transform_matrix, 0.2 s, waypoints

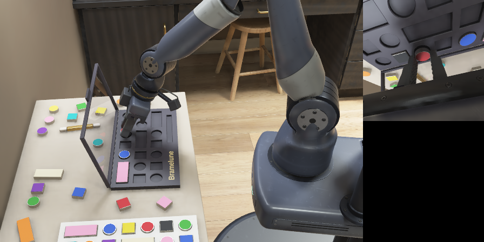R 514 -18 33, 42 7 -91, -17 99 0, 26. Base. Camera 252 829 781, 10 -76 -64, -99 -13 -1
matrix: -0.893 -0.171 0.417 0.514 -0.155 0.985 0.072 -0.018 -0.423 0.000 -0.906 0.033; gripper: 0.026
base: 0.000 0.000 0.000

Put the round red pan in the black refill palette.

matrix: -0.893 -0.170 0.417 0.514 -0.154 0.985 0.072 -0.018 -0.423 0.001 -0.906 0.028; gripper: 0.021
